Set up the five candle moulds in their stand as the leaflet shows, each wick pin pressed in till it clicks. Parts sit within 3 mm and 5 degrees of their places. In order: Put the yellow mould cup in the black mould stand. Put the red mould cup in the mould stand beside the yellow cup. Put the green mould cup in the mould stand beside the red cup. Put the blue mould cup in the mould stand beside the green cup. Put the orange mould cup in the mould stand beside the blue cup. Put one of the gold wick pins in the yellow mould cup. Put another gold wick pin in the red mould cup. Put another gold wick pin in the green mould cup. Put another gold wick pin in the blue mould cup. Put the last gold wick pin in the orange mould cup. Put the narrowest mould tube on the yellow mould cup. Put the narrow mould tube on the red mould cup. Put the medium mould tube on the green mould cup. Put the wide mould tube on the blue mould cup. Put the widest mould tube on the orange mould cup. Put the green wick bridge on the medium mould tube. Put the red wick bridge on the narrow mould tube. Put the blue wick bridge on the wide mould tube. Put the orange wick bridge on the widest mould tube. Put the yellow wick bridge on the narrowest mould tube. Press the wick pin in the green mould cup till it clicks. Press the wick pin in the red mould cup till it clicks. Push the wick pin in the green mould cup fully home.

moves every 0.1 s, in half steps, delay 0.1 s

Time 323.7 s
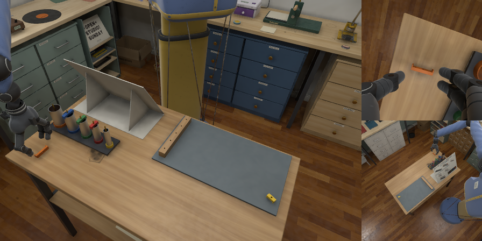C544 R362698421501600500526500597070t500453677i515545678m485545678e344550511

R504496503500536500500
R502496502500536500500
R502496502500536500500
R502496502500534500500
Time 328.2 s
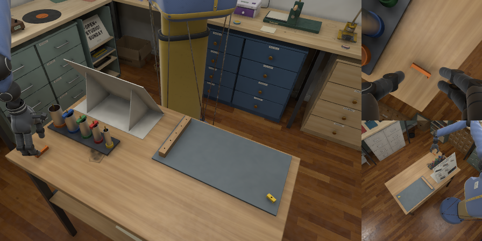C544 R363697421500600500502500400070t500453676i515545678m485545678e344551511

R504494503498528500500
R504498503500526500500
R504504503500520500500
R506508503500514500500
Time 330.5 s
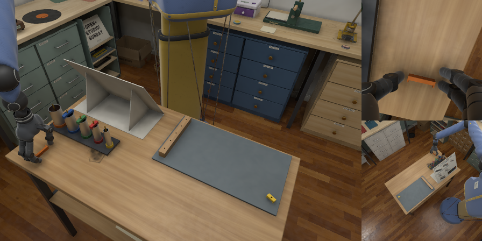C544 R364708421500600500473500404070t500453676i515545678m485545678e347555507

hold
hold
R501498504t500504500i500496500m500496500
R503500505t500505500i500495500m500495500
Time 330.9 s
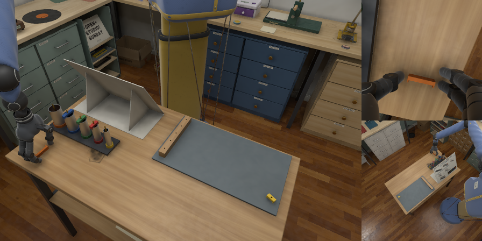C544 R364708420500600500473500404070t500453676i515545678m485545678e347554506

Rt500505500
Rt500505500i500495500m500495500
Rt500505500i500495500m500495500
R500496502t500501500i500500501m500500501
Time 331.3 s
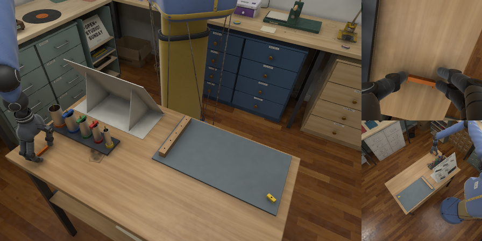C544 R365708421500600500473500404059t500458677i515540678m485540678e347554506

R500490502t500509498i500494499m500494499
R502484502t500517496i500488498m500487498
R499474504495500491500t500521494i500484496m500483496
R497466504490500482500t500515497i500491498m500484497
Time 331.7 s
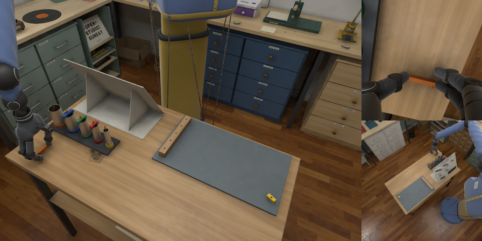C544 R365706420501600499474500404049t500464676i515531677m485540678e347554507

R495472507489500476500t500511498i500497500m500484497
R497484506487500474500t500505499i500503501m500487498
R495490505486500472500t500503500i500505502m500489499
R493492505484500470500t500502500i500506502m500490499
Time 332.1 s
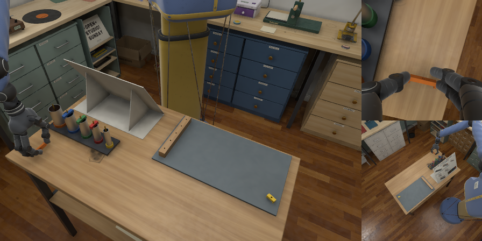C544 R364702421519598491473496404047t500465676i515526676m485541678e342551516

R493494505484500468500t500501500i500506501m500492499
R493494507483500465500m500493499
R493494507483500465500t500501500i500503500m500494499
R491496509483500465500i500502500m500495499
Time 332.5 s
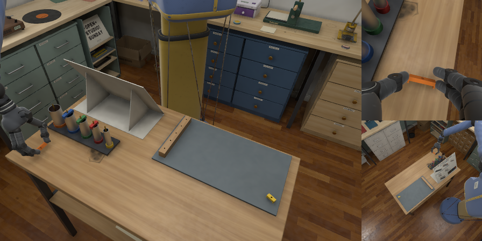C544 R363701421541589480472492404052t500462676i515533677m485540678e339550524

R493498505481502465500
R493500507482502467500t500503499m500494499
R493500507484500471500t500504499m500493499
R495500505485500474500t500505499i500499500
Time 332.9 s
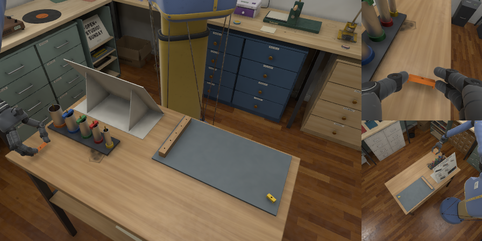C544 R362701421561573470469488406053t500461677i515534677m485539678e339551525

R497500506487500476500i500498500m500492499
R497500506489502480500t500506499
R499498506490502484500m500493499
R501498504490500484500t500505499m500494499
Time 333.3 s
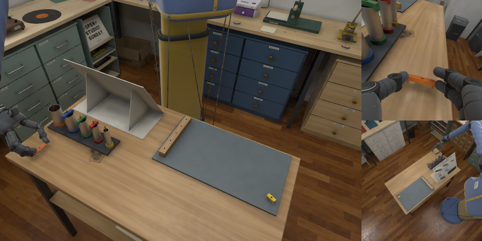C544 R361702422572560465467486407052t500462677i515532677m485539678e341557519

R503498505492500485500t500503499i500501500m500495499e531576454
R505498505494500487500i500502500
R508496501495500491500t500502500
R508498503495500493500t500504500i500501500m500494499
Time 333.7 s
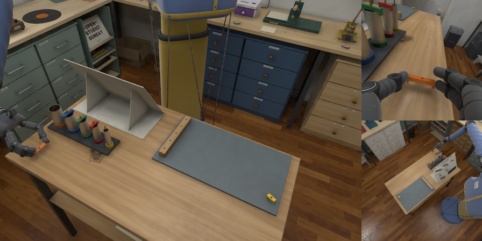C544 R360703422577552463466485407053t500461676i515533677m485539678e345566513

R505496505495500493500t500506499i500499500m500492499
R505498507497500494500i500498500e512562504
R508498503497500494500m500493499e509558511
R510498501497500494500t500504499e508558513
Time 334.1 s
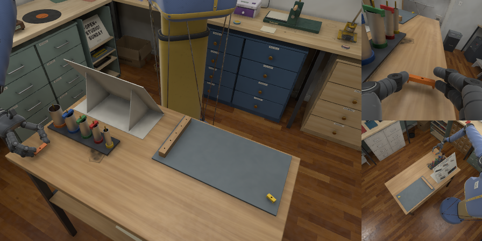C544 R361703422579547462465484408052t500462677i515533677m485539678e347573513

R506498501497500494500i500501500m500494499e507556519
R499496504497502494500t500502500i500502500m500495499e507554521
R500498502495502493500e511562520
R504500501495500493500e513570522
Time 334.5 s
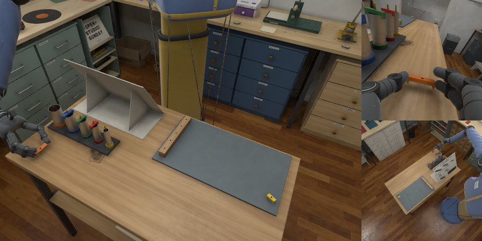C544 R361704423581542460464484408053t500461677i515533677m485539678e346579517

R504502503495500491500t500504499m500494499e514574528
R502502502495500491500t500505499i500499500m500493499
R501504504495500491500t500506499
R504500503
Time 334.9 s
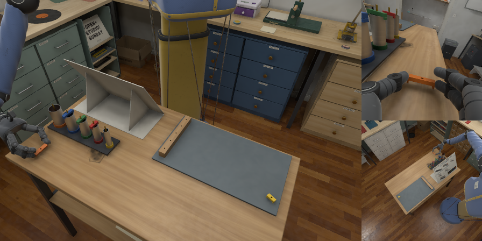C544 R360705423584536459463483409053t500461677i515534677m485539678e348590522

Rt500505499m500494499
Rt500504499
hold
Rt500503499i500501500m500495499
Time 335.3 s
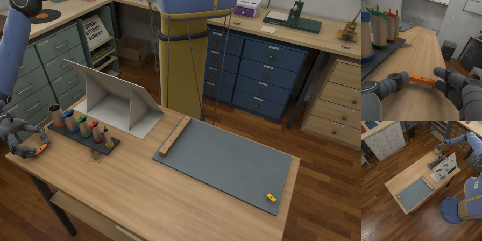C544 R360706423584534459463483409052t500462677i515533677m485539678e349594523

hold
Rm500494499
R506494501t500505499i500499500m500493499
Rt500507499i500498500m500492499
Ri500497500m500491499
Ri500498500m500492499
Rt500504500i500501500m500493499
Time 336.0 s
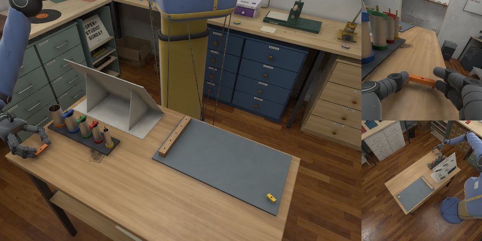C544 R360705423584534459463483409051t500462676i515532677m485539678e349594523

R504496503t500502500m500494499e507524507
R504500503i500503500m500495499e507526509
R504502503e509530507
R504504501m500496499e512530504
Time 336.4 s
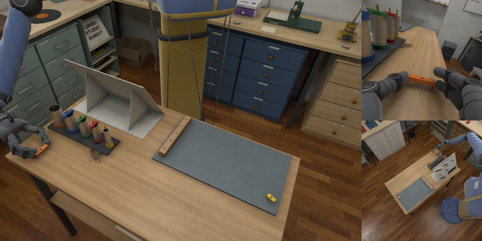C544 R360706423585534459463483409053t500461677i515533677m485539678e349594524

R504502501m500495499
Rt500504499m500494499
R504496503i500499500m500493499
hold
Rt500504499
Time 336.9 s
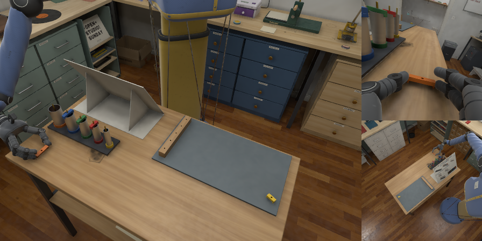C544 R361707423584534459463483409053t500462677i515534677m485539678e349595525

hold
Rm500494499
hold
R502496502
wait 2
Rm500495499
Rt500501500m500498500
Rt500499500i500501500m500501500
Rt500498500i500502500m500502500
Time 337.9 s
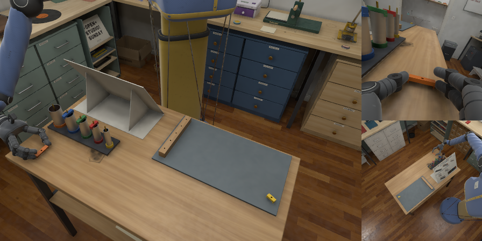C544 R360707423584534459463483409053t500462677i515533677m485540678e349595525

Rt500497500i500504500m500503500
Rt500496500i500505500m500504500
Rt500491500i500511500m500508500
Ri500510501m500505500
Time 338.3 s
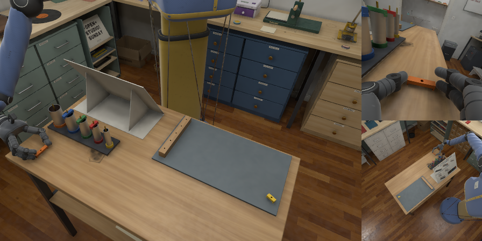C544 R360707423584534459463483409059t500459677i515537677m485542678e349595525

hold
hold
Ri500502500
hold
hold
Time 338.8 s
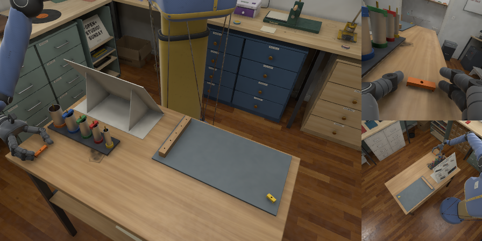C544 R360707423584534459463483409074t500451677i515547678m485547678e349595525

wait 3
R504484503
R504472501
R501464496e493488509
R497460494500500500500e493490509
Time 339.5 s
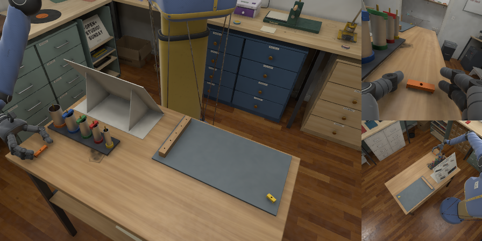C544 R360705423584534459462483409074t500451677i515547678m485547678e347592525

R497462492e495494507
R497466490e497498506
R499480496e501508504
Re506520501
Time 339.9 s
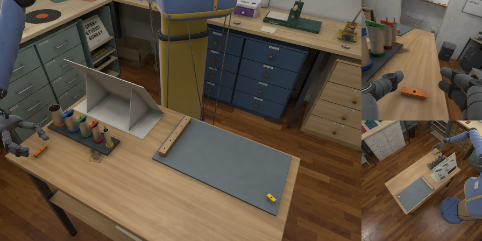C544 R359698420584534459462483409074t500451677i515547678m485547678e344585527

hold
hold
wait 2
Rt500498501i500502501m500503501
Rt500488503i500513502m500513502
